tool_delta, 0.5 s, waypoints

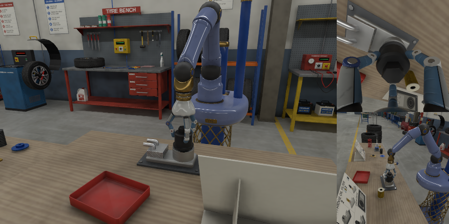R 56 348 786, 0 100 0, 94 0 -35, 63, tips 0 -39 146, 35 18 146, -35 20 146. Camera 475, 0 30 95, 100 1 0

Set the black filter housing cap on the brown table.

R499501498500500419485t500520494i475489491m523487492
